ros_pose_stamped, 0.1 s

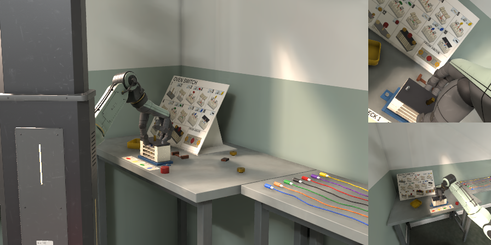R 451 -228 81, 4 -1 -100, 59 -80 3, 49, tips 20 21 149, 31 88 150, 8 88 150, -13 52 67. Base. Camera -1643 -488 545, 98 7 -19, 7 -100 0
pose: {position: {x: 0.4513, y: -0.2279, z: 0.0808}, orientation: {x: 0.949, y: 0.313, z: 0.015, w: 0.011}}
gripper: {position: 0.0486}
thumb: {thumb_x: 0.0197, thumb_y: 0.0205, thumb_z: 0.1488}
index: {index_x: 0.0306, index_y: 0.0881, index_z: 0.1501}
middle: {middle_x: 0.0080, middle_y: 0.0883, middle_z: 0.1495}
ring: {ring_x: -0.0134, ring_y: 0.0522, ring_z: 0.0673}
base: {forward: 0.0000, left: 0.0000, turn_left: 0.000}

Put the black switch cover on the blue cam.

pose: {position: {x: 0.4513, y: -0.2280, z: 0.0777}, orientation: {x: 0.949, y: 0.313, z: 0.015, w: 0.011}}
gripper: {position: 0.0336}
thumb: {thumb_x: 0.0206, thumb_y: 0.0401, thumb_z: 0.1455}
index: {index_x: 0.0296, index_y: 0.0780, index_z: 0.1485}
middle: {middle_x: 0.0083, middle_y: 0.0792, middle_z: 0.1475}
ring: {ring_x: -0.0134, ring_y: 0.0523, ring_z: 0.0673}
base: {forward: -0.0001, left: 0.0000, turn_left: 0.000}
